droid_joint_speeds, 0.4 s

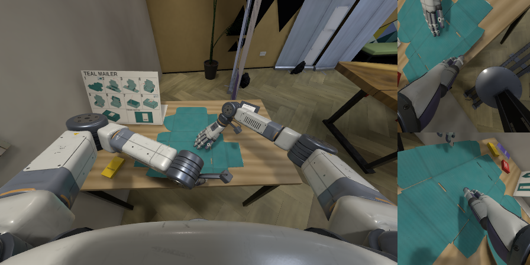R joints 56 26 -70 73 87 -76 -67, 531 -87 785, 0 -16 -99, -29 95 -16, 31, tips 55 104 74, 27 143 97, 4 156 99, -18 144 97, -40 123 85. L joints 70 21 -97 137 62 -96 111, 231 17 879, -53 4 -85, -85 7 53, 31, tips 55 -104 75, 27 -144 97, 4 -156 98, -18 -144 98, -40 -123 85. Torso joints 696. Base. Head 0 52. Camera 120 0 1401, 62 0 -79, 0 -100 0

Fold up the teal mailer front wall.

[0.00, 0.01, 0.00, 0.02, 0.00, 0.00, 0.01, 0.84, 0.000, 0.000, 0.000, 0.000, 0.000, 0.000, 0.000, 0.000, 0.000, 0.000, -0.004, 0.006, 0.000, 0.000, 0.000, -0.06, -0.10, -0.10, 0.12, -0.10, -0.07, 0.22, 0.68, 0.000, 0.000, 0.000, 0.000, 0.000, 0.000, 0.006, 0.029, 0.052, 0.000, 0.000, 0.000, 0.000, 0.000, 0.000, 0.000, 0.000, 0.000, 0.000, 0.00, 0.00]
